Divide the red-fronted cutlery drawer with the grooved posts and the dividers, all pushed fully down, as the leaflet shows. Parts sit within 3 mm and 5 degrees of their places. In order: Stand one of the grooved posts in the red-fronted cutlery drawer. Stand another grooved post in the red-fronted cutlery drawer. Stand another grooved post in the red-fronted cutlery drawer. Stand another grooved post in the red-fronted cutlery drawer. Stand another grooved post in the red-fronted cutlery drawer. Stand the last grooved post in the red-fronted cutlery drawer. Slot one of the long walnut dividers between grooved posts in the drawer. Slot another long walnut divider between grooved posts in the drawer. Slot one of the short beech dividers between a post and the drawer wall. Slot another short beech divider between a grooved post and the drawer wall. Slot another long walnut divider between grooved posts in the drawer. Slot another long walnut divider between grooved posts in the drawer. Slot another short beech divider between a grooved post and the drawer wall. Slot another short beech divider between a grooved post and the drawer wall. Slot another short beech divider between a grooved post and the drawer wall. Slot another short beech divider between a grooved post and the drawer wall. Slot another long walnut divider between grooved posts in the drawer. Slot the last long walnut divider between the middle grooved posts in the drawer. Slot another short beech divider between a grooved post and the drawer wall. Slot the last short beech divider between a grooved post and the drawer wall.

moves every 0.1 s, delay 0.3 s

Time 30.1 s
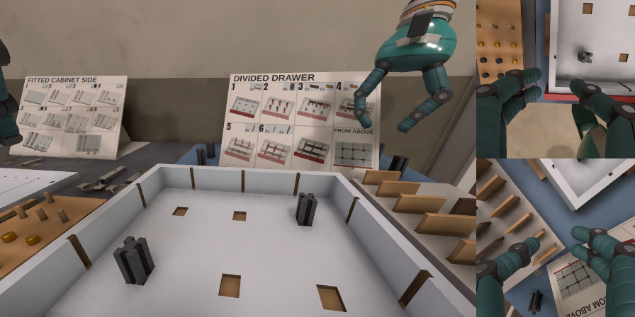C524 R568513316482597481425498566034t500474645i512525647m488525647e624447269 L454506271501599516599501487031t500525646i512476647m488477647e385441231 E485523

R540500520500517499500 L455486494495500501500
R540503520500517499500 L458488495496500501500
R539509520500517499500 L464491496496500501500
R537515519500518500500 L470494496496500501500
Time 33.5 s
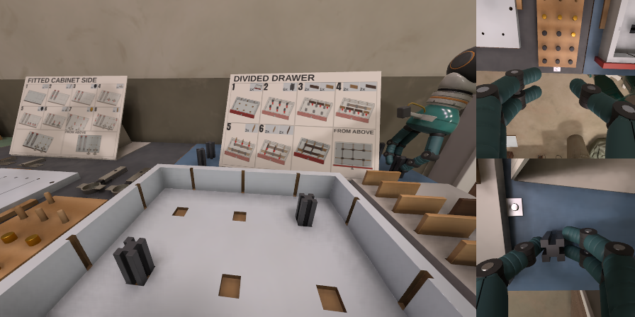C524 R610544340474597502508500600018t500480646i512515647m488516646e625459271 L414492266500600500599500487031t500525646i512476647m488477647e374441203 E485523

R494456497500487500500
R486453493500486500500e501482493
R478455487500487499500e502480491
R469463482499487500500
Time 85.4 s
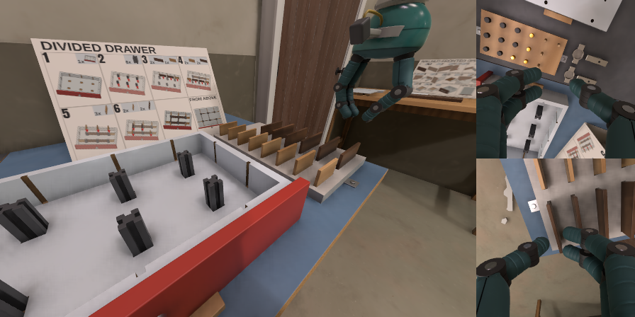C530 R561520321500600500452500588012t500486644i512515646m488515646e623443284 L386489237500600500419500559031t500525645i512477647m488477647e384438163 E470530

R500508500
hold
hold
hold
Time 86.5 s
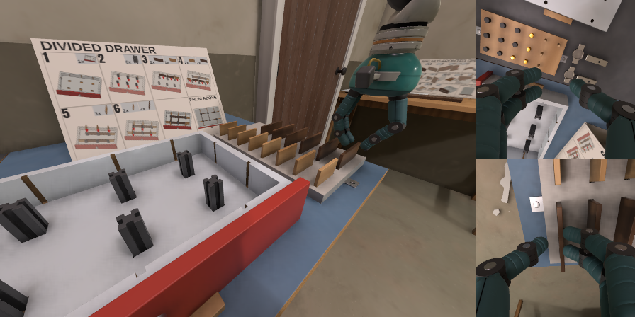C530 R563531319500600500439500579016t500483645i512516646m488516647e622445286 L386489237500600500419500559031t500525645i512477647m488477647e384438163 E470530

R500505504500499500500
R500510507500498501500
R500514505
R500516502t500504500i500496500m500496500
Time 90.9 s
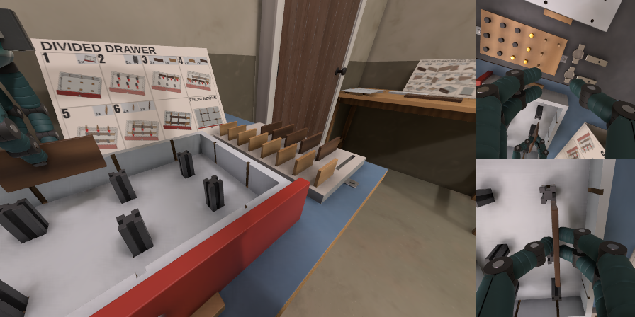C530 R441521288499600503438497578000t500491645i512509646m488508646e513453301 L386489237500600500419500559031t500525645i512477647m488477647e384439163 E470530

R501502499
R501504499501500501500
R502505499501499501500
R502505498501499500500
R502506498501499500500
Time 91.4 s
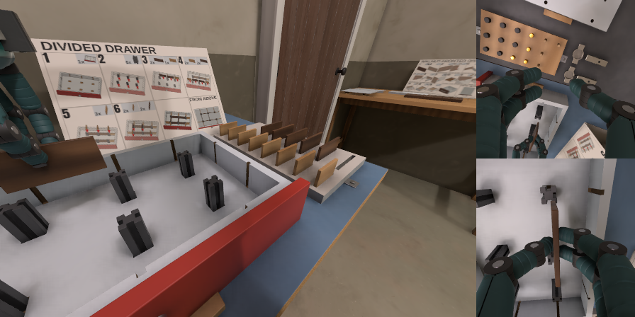C530 R441521288498600503438496578000t500491645i512509646m488508646e514454301 L387489237500600500419500559031t500525645i512477647m488477647e384438163 E470530

R502505498501499500500
R501504499
R500503500
R500503500
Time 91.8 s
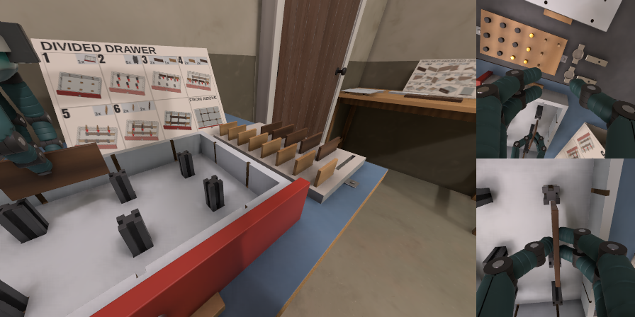C530 R442524287497600505437495577000t500491645i512509646m488508646e514454302 L386489237500600500419500559031t500525645i512477647m488477647e384438163 E470530

R500502500
R500502500
R500502500
hold
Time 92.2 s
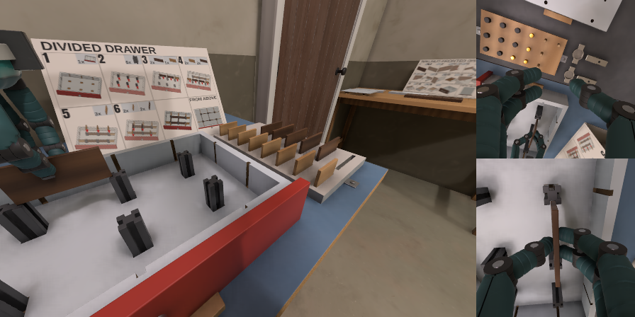C530 R442525287497600505437494577000t500491645i512509646m488508646e514455302 L386489237500600500419500559031t500525645i512477647m488477647e384439163 E470530

Rt500520489m500481490
hold
hold
R500507500
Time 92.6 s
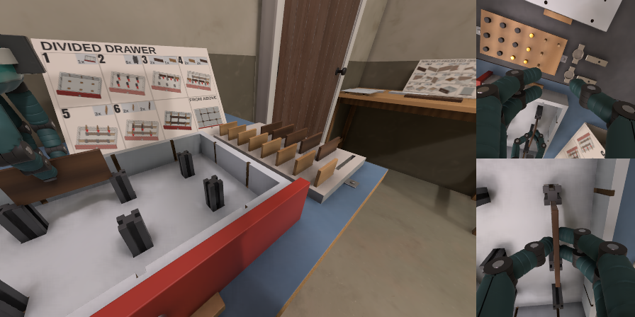C530 R442526287497600505437494577000t500491645i512509646m488508646e514456302 L386489237500600500419500559031t500525645i512477647m488477647e384439163 E470530

R500515500
R500519500
R500519500
R500517499
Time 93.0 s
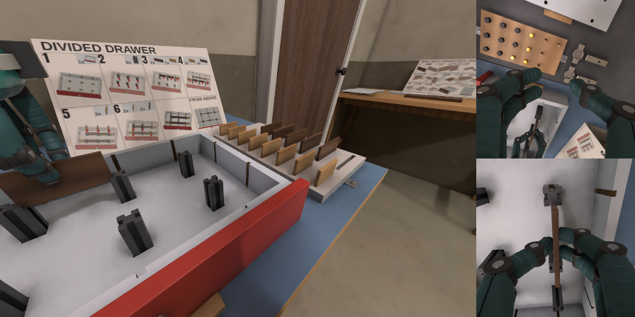C530 R442528287497600505437494577000t500491645i512509646m488508646e514456302 L386489237500600500419500559031t500525645i512477647m488477647e384438163 E470530

R500513499
R500509500
R500506500
R500503500
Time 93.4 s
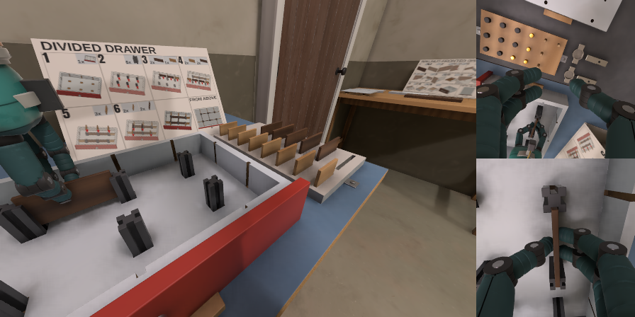C530 R442536287497600505437494577000t500491645i512509646m488508646e513461302 L387489237500600500419500559031t500525645i512477647m488477647e384438163 E470530

R500502500
hold
hold
R500501500t500511495i500492497m500490496
Rt500500501i500499500m500499500
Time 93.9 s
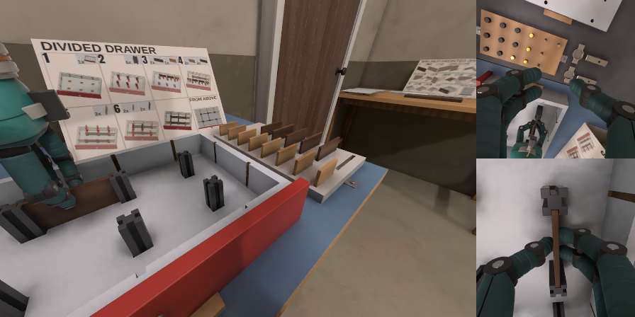C530 R442538287497600505437494577000t500491645i512509646m488508646e513463302 L386489237500600500419500559031t500525645i512477647m488477647e384439163 E470530

Rt500498500i500501500m500501500
R500501500t500497500i500503500m500503500
Rt500497499i500504500m500504500
hold
Rt500498500m500503500
R500498500t500498500m500502500
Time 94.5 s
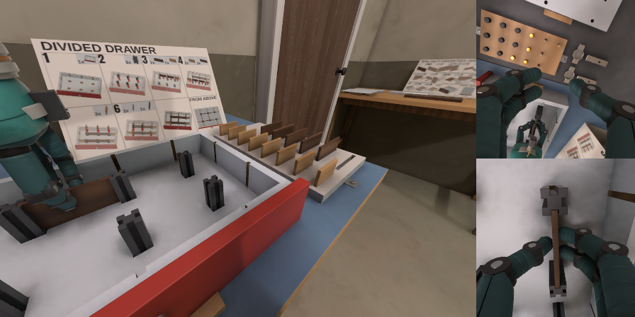C530 R442538287497600505437494577004t500489645i512510646m488510647e513463302 L386489237500600500419500559031t500525645i512477647m488477647e384439163 E470530

R500490500i500501500m500502500e500490500
R501481501t500498501i500501500
R507478507
R516480515t500498500i500502500m500501499
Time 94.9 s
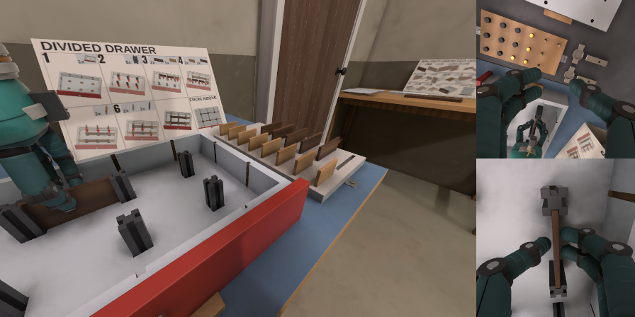C530 R442538287497600505437494577010t500486645i512513646m488514647e513463302 L387489237500600500419500559031t500525645i512477647m488477647e384438163 E470530

R526484525499500499500t500499500m500501500
R534489532
R538494535
R539496535e541494516
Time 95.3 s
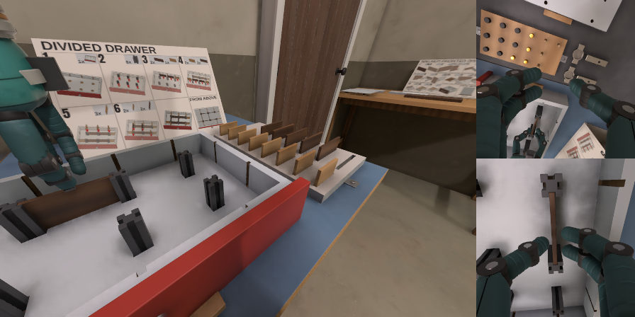C530 R445529290497600505437494577013t500484646i512515646m488515647e517457304 L386489237500600500419500559031t500525645i512477647m488477647e384438163 E470530

R538497535499500499500e540494513
R538498536e539497510
R539500536e539499508
R538499536e538498506
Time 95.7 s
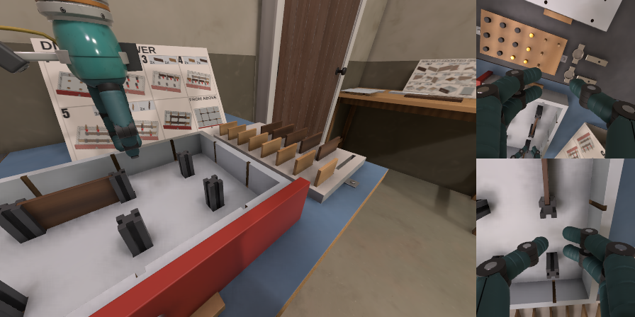C530 R459525303497600504437495577015t500483645i512516646m488516647e534454312 L386489237500600500419500559031t500525645i512477647m488477647e384438163 E470530

R538500536499500499500
R538499536
R539498536
R539499536499501499500
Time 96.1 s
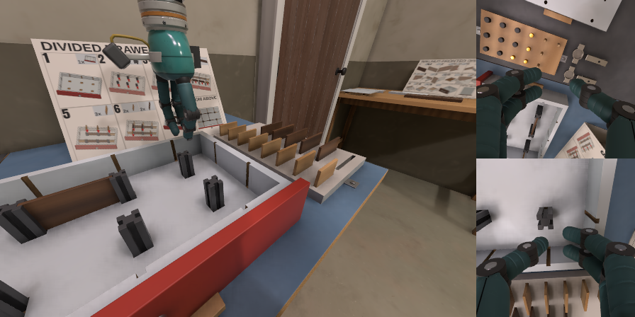C530 R478525320498600503437496577015t500483645i512516646m488516647e552453316 L386489237500600500419500559031t500525645i512477647m488477647e384439163 E470530

R538499535e527498498
R538499535e525497497
R538500536e524500496
R539501536e519502497
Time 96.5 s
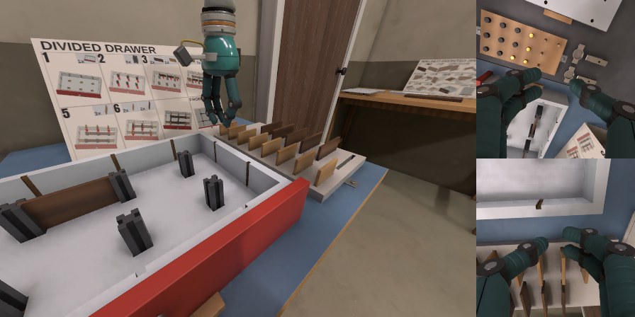C530 R495524336499600502437498578015t500483645i512516646m488516647e567454317 L387489237500600500419500559031t500525645i512477647m488477647e384438163 E470530

R538504535499500499500
R535507533
R529509527
R522512520500500500500
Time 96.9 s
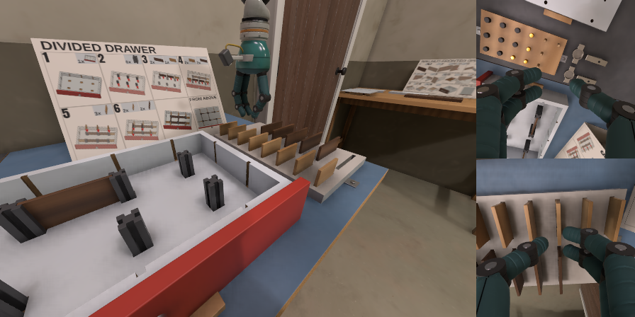C530 R512524351499600502437498578015t500483645i512516646m488516647e577453315 L387488237500600500419500559031t500525645i512477647m488477647e384438163 E470530

R513513512
R506512506500500499500
hold
R500502500
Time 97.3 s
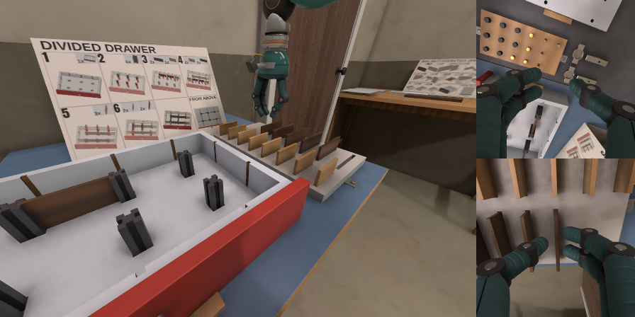C530 R526528363499600500437499578015t500483645i512516646m488516647e580457315 L387489237500600500419500559031t500525645i512477647m488477647e384438163 E470530

hold
hold
R501505501
R502509502499500501500
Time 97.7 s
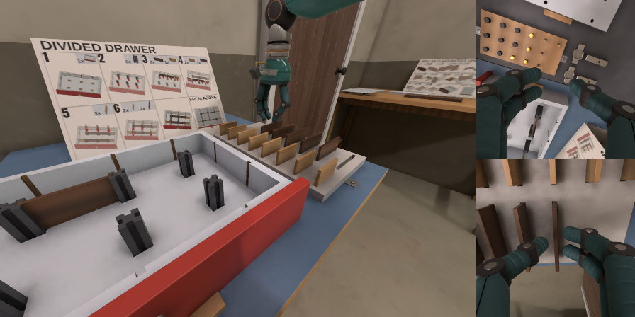C530 R527531365500600500437500578015t500483645i512516646m488516647e580458315 L386489237500600500419500559031t500525645i512477647m488477647e384438163 E470530

R502514502
R501515501t500504500i500496500m500495500
R500513499t500505500
R499508500t500505500i500496500m500494500
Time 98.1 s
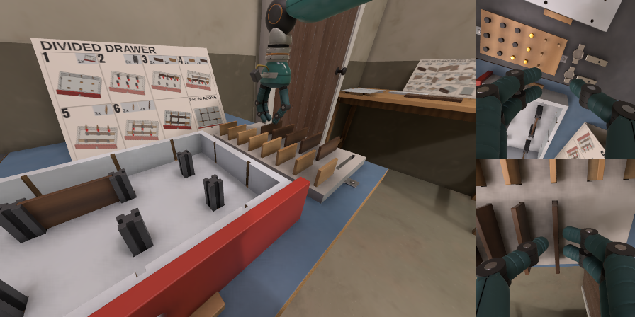C530 R528533365500600500437500578015t500483645i512516646m488516647e580460315 L386489237500600500419500559031t500525645i512477647m488477647e384438163 E470530

Rt500505500i500495500m500494500
R500501500t500505500m500494500
Rt500501500i500495500m500499499
Rt500502499i500499500m500497499
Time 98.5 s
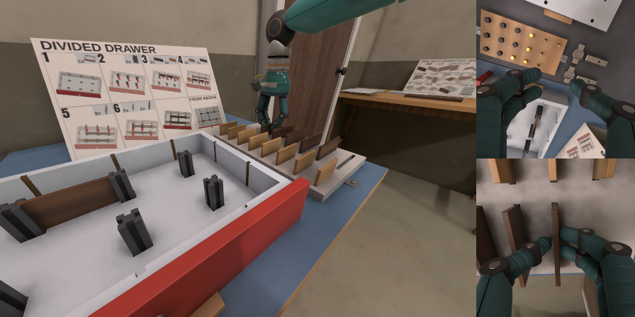C530 R528538365499600499437500578007t500488645i512512646m488511647e579462316 L386489237500600500419500559031t500525645i512477647m488477647e384438163 E470530

Rt500510495i500494497m500491496
Rt500519490i500488494m500485493
R501494500t500523487i500483492m500481491e499494500
R500484500i500484492
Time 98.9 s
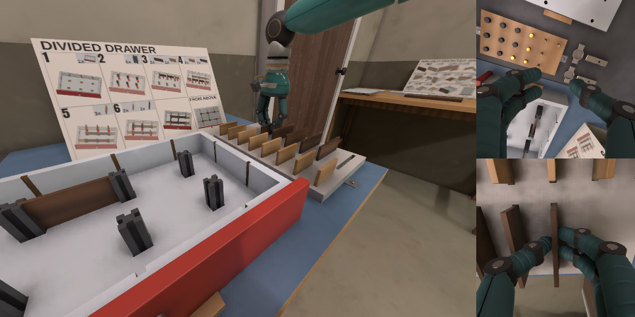C530 R528539365499600499437500578003t500489646i512510647m488509647e579462316 L386489237500600500419500559031t500525645i512477647m488477647e384438163 E470530

R497473498m500481491
R493467493
R485463486
R476468477501500500500
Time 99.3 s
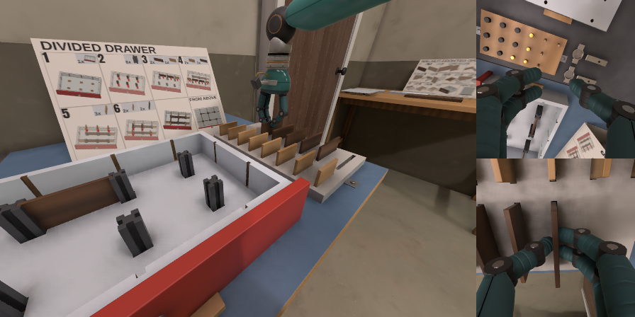C530 R528537365499600499437500578000t500491645i512509646m488508647e580460315 L387489237500600500419500559031t500525645i512477647m488477647e384438162 E470530

R469476470e494485499
R464484466e488488501
R462490465500500500500e484492502
R462495464e482495502
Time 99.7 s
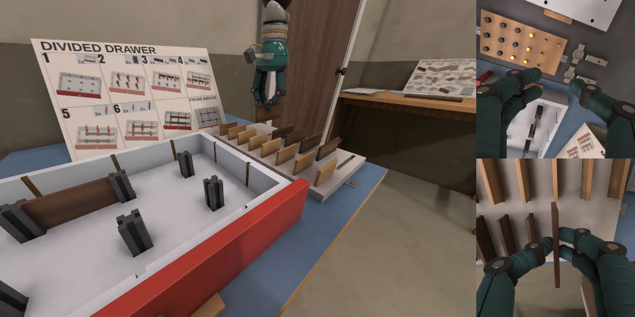C530 R521521359499600500437499578000t500491645i512509646m488508647e580454314 L387489237500600500419500559031t500525645i512477647m488477647e384439163 E470530

R461496463500500501500
R461499463500500501500
R462499464
R462499464500500501500
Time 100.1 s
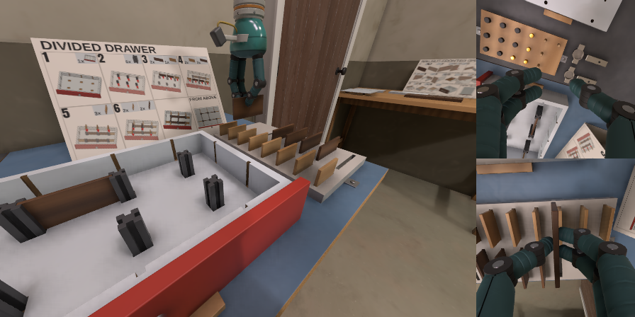C530 R505516344499600501437498578000t500491645i512509646m488508647e573450315 L387489237500600500419500559031t500525645i512477647m488477647e384438163 E470530

R461499463e468496499
R461500463501500501500e465495498
R462502464e464499497
R464506465e464503495
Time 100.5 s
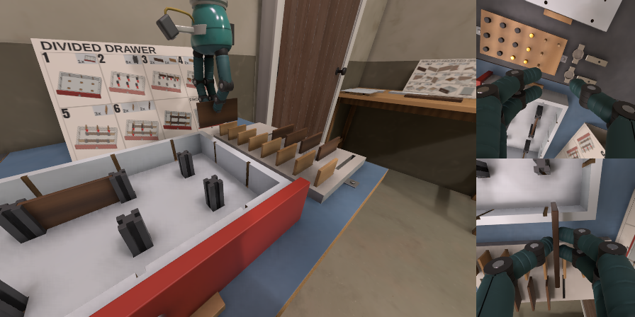C530 R488515328498600502437498578000t500491645i512509646m488508647e562450316 L386489237500600500419500559031t500525645i512477647m488477647e384438163 E470530

R468507470e467503494
R474511475501500501500
R483514483
R490512490500499501500
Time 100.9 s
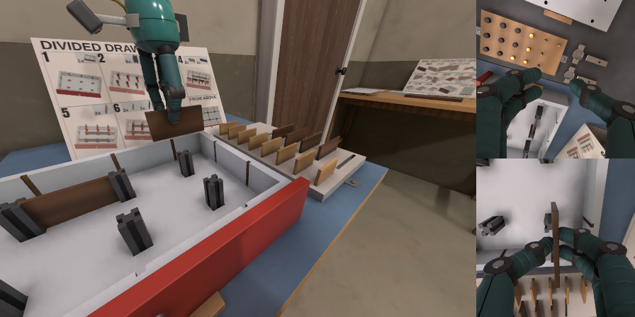C530 R473516314498600502437497578000t500491645i512509646m488508647e546449315 L386489237500600500419500559031t500525645i512477647m488477647e384438163 E470530

R496510496500499501500
hold
hold
hold
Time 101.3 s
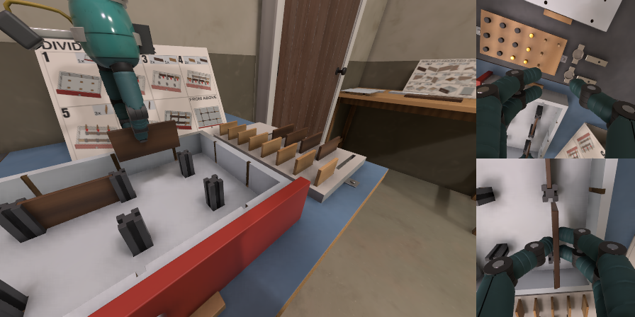C530 R463521304497600503437495577000t500491645i512509646m488508647e537451313 L386488237500600500419500559031t500525645i512477647m488477647e384438163 E470530

R501501500
R502503499500499501500
R502504499
R501503500
R500503500
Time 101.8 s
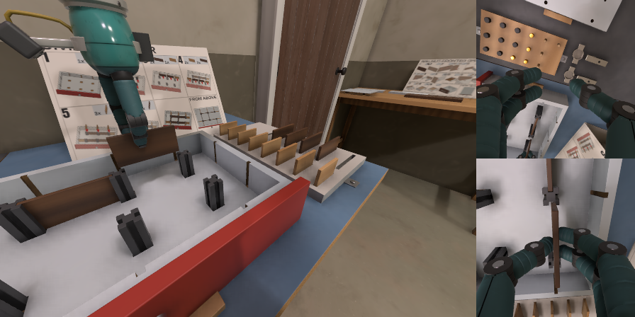C530 R463523304496600503436495577000t500491645i512509646m488508647e537452313 L386489237500600500419500559031t500525645i512477647m488477647e384438163 E470530

R500503500
R500502500t500521489i500483492
R500502500
hold
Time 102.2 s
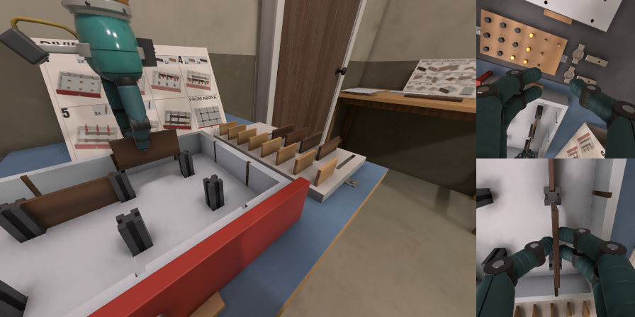C530 R463524304495600503436494577000t500491645i512509646m488508647e537453313 L386489237500600500419500559031t500525645i512477647m488477647e384438163 E470530

hold
R500500500
hold
hold
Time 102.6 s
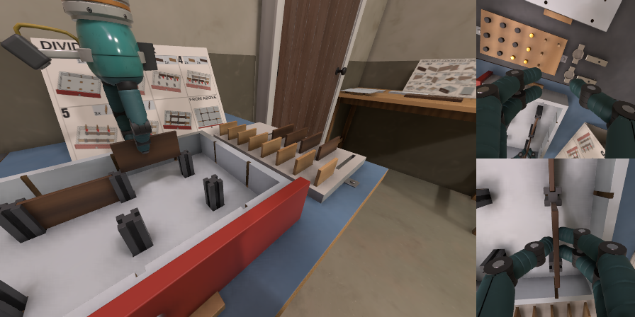C530 R463525304495600503436494577000t500491645i512509646m488508647e537453313 L386489237500600500419500559031t500525645i512477647m488477647e384438163 E470530

R500507500
R500515500
R500519500
R500519500
R500517499
R500513499
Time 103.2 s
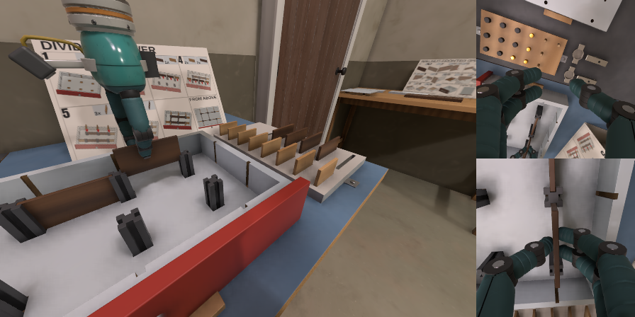C530 R463527304496600503436495577000t500491645i512509646m488508647e537455313 L386489237500600500419500559031t500525645i512477647m488477647e384438163 E470530

R500509500
R500506500
R500503500e499498499
R500502500
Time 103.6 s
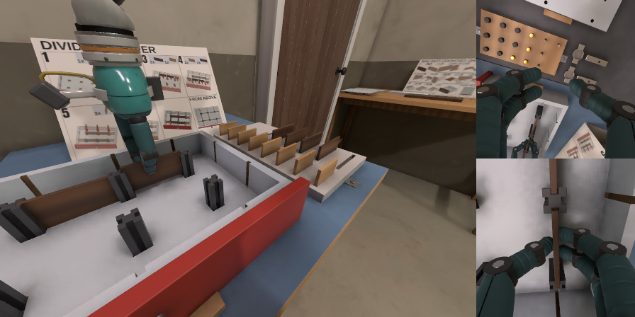C530 R463536304496600503436495577000t500491645i512509646m488508647e536459314 L387489237500600500419500559031t500525645i512477647m488477647e384438163 E470530

hold
hold
hold
R500500500
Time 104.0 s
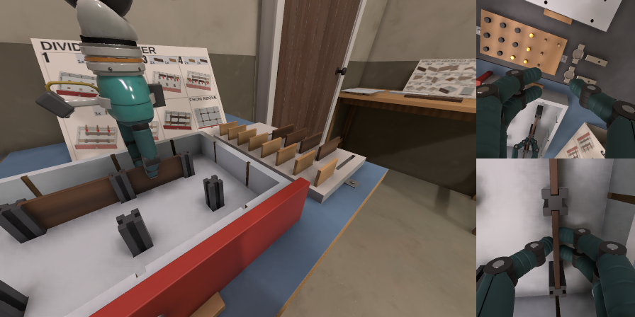C530 R463537304496600504436494577000t500491645i512509646m488508647e536460313 L387489237500600500419500559031t500525645i512477647m488477647e384438163 E470530

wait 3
Rt500517491i500485492m500484492
Rt500507497i500494497m500493497
R500501500t500499500i500501500m500501500
Rt500498500i500502500m500502500
Rt500497500i500503500m500503500
Rt500497500i500504500m500504500
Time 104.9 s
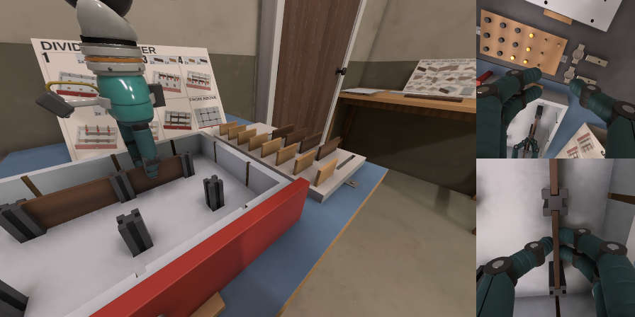C530 R463537304496600504436494577001t500491645i512509646m488508647e536460313 L387489237500600500419500559031t500525645i512477647m488477647e384438163 E470530

Rt500497500
Rm500504500
Rt500498500
Ri500501500
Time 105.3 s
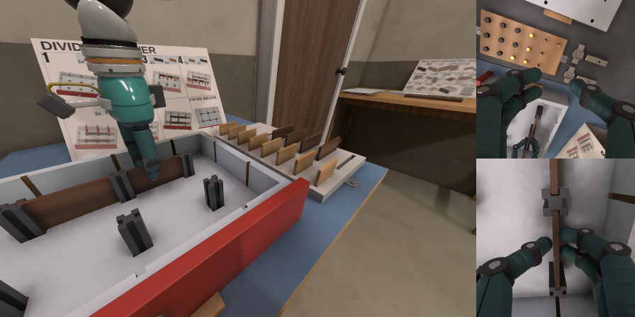C530 R463538304496600503436495577007t500488645i512512646m488511647e536460313 L386489237500600500419500559031t500525645i512477647m488477647e384438163 E470530

hold
Rt500499500
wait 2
R500490500
R501480502
R505477510
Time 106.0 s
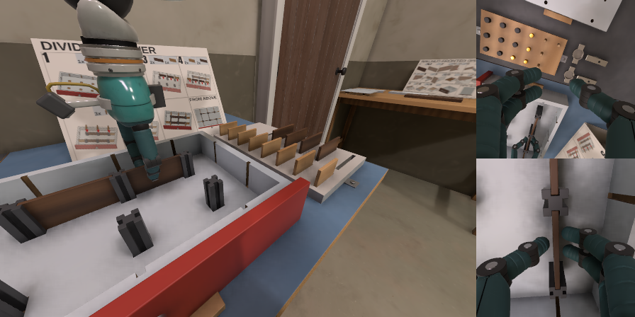C530 R463538304496600503436494577013t500484645i512515646m488515647e536460313 L386489237500600500419500559031t500525645i512477647m488477647e384438163 E470530

R510480520t500499500i500501500
R515484533499500499500
R520489543
R523493547e522497504
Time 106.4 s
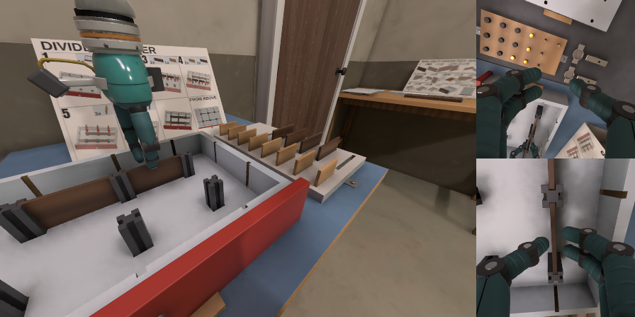C530 R464531305495600504436494577014t500484645i512515646m488515647e538456314 L386489237500600500419500559031t500525645i512477647m488477647e384438163 E470530

R524495548500501499500e519497503
R524497548
R524499548499500499500
R523499549499500499500
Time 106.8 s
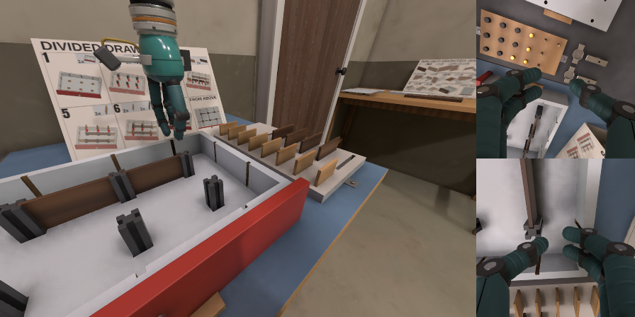C530 R471526320496600503436496577015t500483645i512516646m488515647e547454316 L386489237500600500419500559031t500525645i512477647m488477647e384438163 E470530

R523500548
R523503546500501499500
R522505544
R518509537500500499500
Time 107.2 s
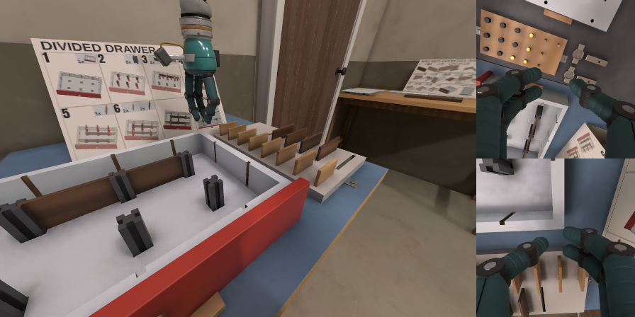C530 R482524341497600501436497577015t500483645i512516646m488515647e553456317 L386489237500600500419500559031t500525645i512477647m488477647e384438163 E470530

R514512529
R508513518501500499500e490506499
R503512508
R501506503500500499500
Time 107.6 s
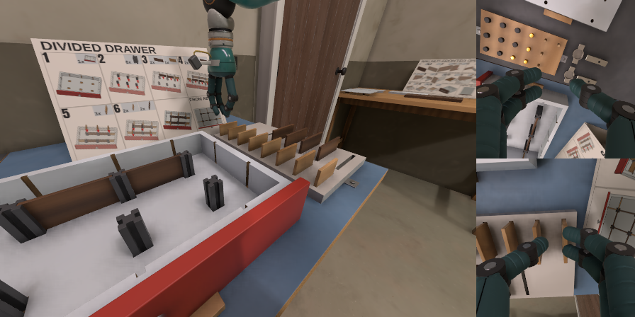C530 R492527362498600500437499578015t500483645i512516646m488515647e551461317 L386489237500600500419500559031t500525645i512477647m488477647e384438163 E470530

hold
R500500500
hold
R500500500
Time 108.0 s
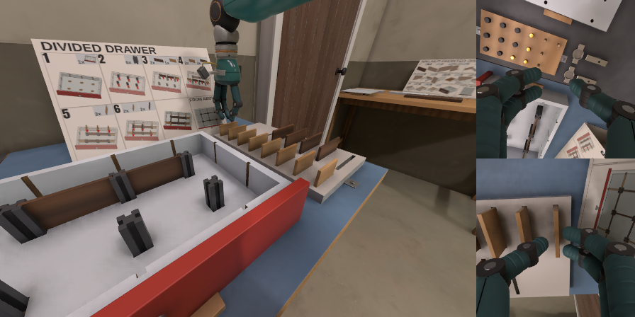C530 R495531367500600500437500578015t500483645i512516646m488515647e548463316 L387489237500600500419500559031t500525645i512477647m488477647e384439163 E470530

R500504501
R500509502
R500514501499500501500
R500516500t500503500i500496500m500495499
R500514500t500504500
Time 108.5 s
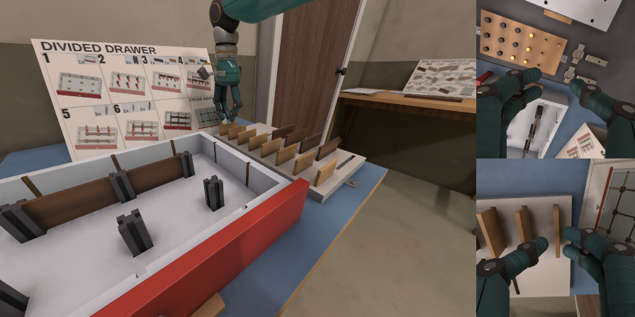C530 R495532368500600500437500578015t500483645i512516646m488515647e547464316 L387489237500600500419500559031t500525645i512477647m488477647e384439163 E470530

R499508500t500504500i500495500m500495500
Rt500504500i500495500m500496500
Rt500504500i500495500m500496500
Rt500504500i500495500m500495500
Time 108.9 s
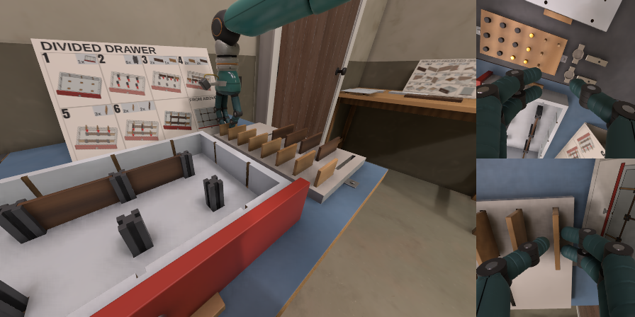C530 R495538368499600499437500578010t500485645i512513646m488512646e546468316 L387489237500600500419500559031t500525645i512477647m488477647e384439163 E470530

Rt500501500i500499500m500499500
R500499500t500508496i500494497m500494497
R500492500t500517491i500487493m500487493
R500482499t500522487i500483491m500483491
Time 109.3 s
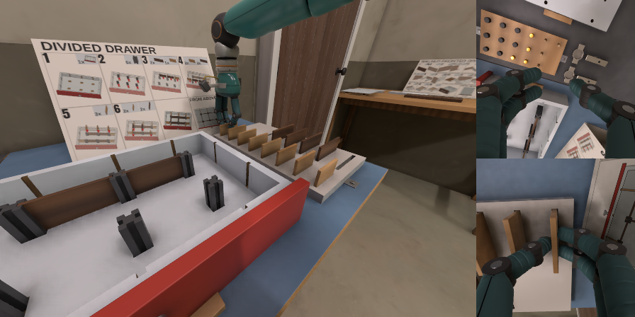C530 R495539368499600499437500578003t500489646i512509647m488509647e546468316 L386489237500600500419500559031t500525645i512477647m488477647e384439163 E470530

R499472494501500500500t500521488
R497467487m500483492
R494469476t500520489i500483492
R491474465500500501500e519476500
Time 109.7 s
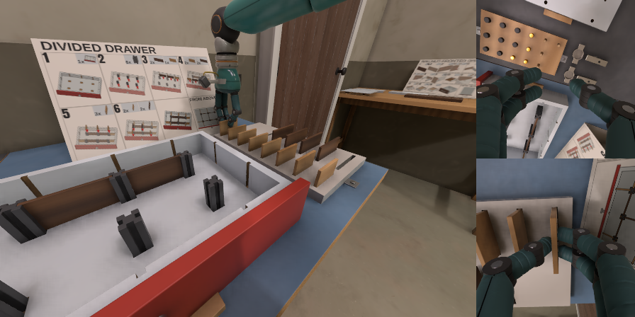C530 R495537368499600499437500578001t500490645i512508646m488508646e547466316 L386489237500600500419500559031t500525645i512477647m488477647e384438163 E470530

R490480458501500501500
R490485454
R489490453
R488492453500500501500
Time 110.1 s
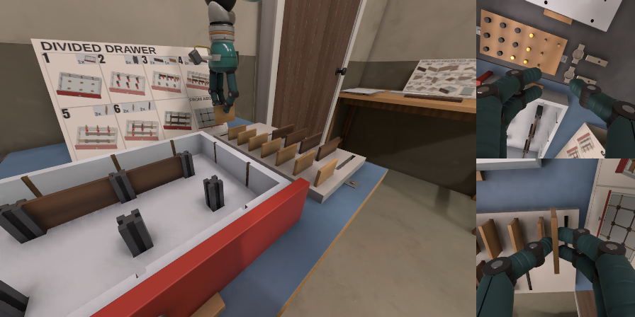C530 R492522358498600501437498577000t500491644i512508646m488508646e554456317 L386489237500600500419500559031t500525645i512477647m488477647e384439163 E470530

R489496455
R489500458500500501500
R491505465
R494509473500500501500e496499500
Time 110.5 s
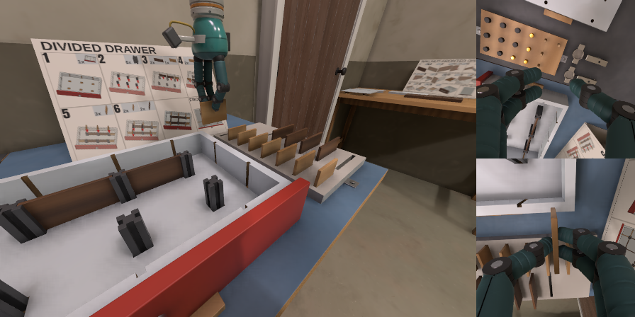C530 R487517337498600502437497577000t500491644i512508646m488508646e559451316 L386489237500600500419500559031t500525645i512477647m488477647e384438163 E470530

R497512484
R498511493501500500500
R499507498
hold
